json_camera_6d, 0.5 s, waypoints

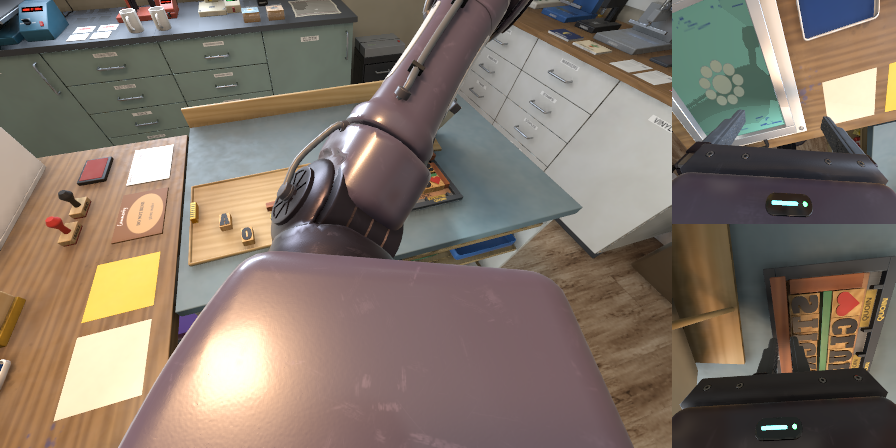R 219 -202 782, 0 60 80, 28 77 -58, 17. L -460 315 247, 0 60 80, 9 -80 60, 110. Base. Head -85 53. Camera 1424, 0 -60 -80
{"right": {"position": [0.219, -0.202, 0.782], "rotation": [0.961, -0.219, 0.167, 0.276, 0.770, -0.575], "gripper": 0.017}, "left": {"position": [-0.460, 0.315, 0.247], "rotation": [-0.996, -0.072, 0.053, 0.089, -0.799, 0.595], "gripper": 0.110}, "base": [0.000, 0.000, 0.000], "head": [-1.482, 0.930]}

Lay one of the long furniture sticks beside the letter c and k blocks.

{"right": {"position": [0.220, -0.191, 0.788], "rotation": [0.961, -0.226, 0.158, 0.276, 0.772, -0.572], "gripper": 0.009}, "left": {"position": [-0.460, 0.315, 0.247], "rotation": [-0.996, -0.072, 0.052, 0.089, -0.799, 0.594], "gripper": 0.110}, "base": [0.000, 0.000, 0.000], "head": [-1.480, 0.930]}
